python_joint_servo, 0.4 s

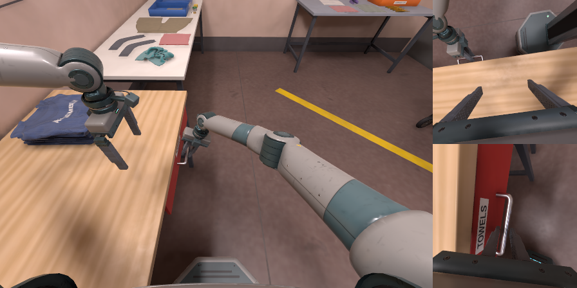R joints 61 -3 -82 45 84 -57 40, 682 156 694, -1 45 -89, 0 -89 -45, 28. L joints 117 53 -121 127 98 -74 -23, 484 278 991, 0 0 -100, -100 1 0, 128. Torso joints 712. Base. Head 0 50. Camera 133 2 1432, 64 0 -77, 0 -100 0
right.servo_j([1.066, -0.049, -1.439, 0.777, 1.472, -0.987, 0.700])
right.gripper.move(0.028)
left.servo_j([2.046, 0.929, -2.106, 2.208, 1.710, -1.289, -0.394])
left.gripper.move(0.128)
torso.move(0.712)
base.move(0.000, 0.000, 0.000)
head.move(-0.001, 0.874)

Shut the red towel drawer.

right.servo_j([1.073, -0.026, -1.438, 0.826, 1.461, -0.985, 0.735])
